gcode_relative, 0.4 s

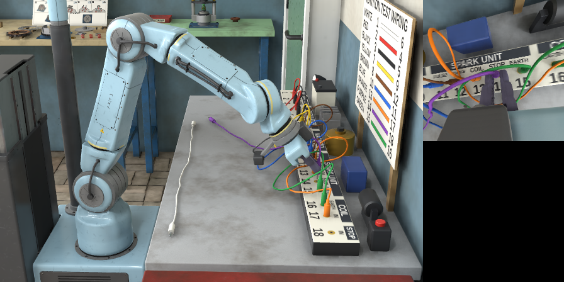R 583 -147 68, 66 -1 -75, 0 -100 1, 10. Base. Camera 412 -1302 597, -5 92 -38, 100 4 -1

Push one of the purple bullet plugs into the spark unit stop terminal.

G91 G1 X0.2 Y-0.1 Z-9.6 A0.0 B0.0 C0.0 S0.0
